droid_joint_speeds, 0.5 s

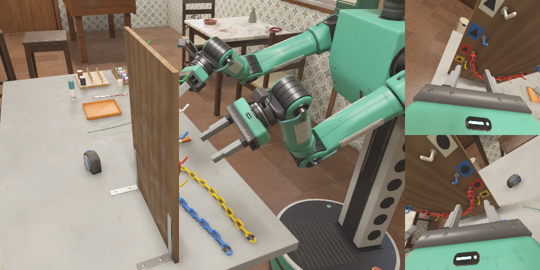R joints 67 1 -51 76 -154 65 56, 801 110 297, 76 39 -52, 20 -90 -38, 55. L joints 48 -10 28 106 -5 -91 173, 735 376 297, 85 3 -53, 22 -93 30, 55. Torso joints 634. Base. Camera 900 1014 713, -19 -84 -51, -98 20 4

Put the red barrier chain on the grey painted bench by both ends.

[0.11, -0.15, -0.10, -0.49, 0.08, -0.34, -0.07, 0.50, 0.10, 0.00, 0.07, -0.37, -0.06, 0.29, -0.01, 0.50, -0.002, 0.000, 0.000, 0.000]
